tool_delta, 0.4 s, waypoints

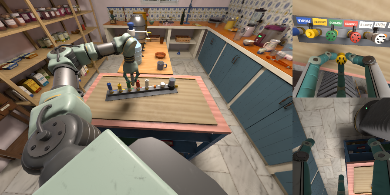R 530 305 -28, 0 100 0, -78 0 62, 142, tips 0 -82 147, 71 41 147, -71 41 147. L -94 407 530, 0 100 0, 73 0 68, 25, tips 0 21 146, 18 -10 146, -17 -10 146. Base. Head 39 46. Camera 573, 0 73 69, 100 0 0

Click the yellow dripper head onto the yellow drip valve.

R500500500 L596454483500500498486t500490496i488507494m513508494 B500500500
